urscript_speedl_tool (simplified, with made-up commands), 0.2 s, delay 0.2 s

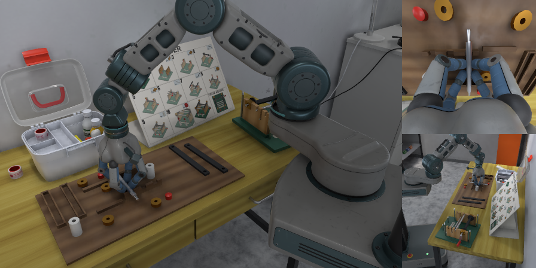R -208 593 715, 0 100 0, -99 0 16, 19, tips 0 -19 156, 19 0 156, 0 19 156, -18 0 156. Base. Camera 624, 0 52 85, 100 0 0

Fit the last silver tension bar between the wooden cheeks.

speedl(in_tool([-0.002, -0.004, -0.081, 0.00, 0.00, 0.06]), a=5)
rq_move(248)
set_thumb([0.000, 0.000, 0.000])
set_index([0.000, 0.000, 0.000])
set_middle([0.000, 0.000, 0.000])
set_ring([0.000, 0.000, 0.000])
set_base([0.000, 0.000, 0.00])
